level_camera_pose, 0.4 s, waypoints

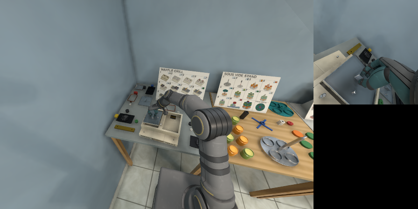R -24 580 465, 1 100 -1, -96 1 27, 7, tips 13 31 104, 20 50 105, 5 51 105. Base. Camera 695, 0 71 70, 100 0 0
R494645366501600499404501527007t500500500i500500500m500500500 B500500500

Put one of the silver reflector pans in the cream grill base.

R494648366501600500404501527000t502517494i498491497m500493497
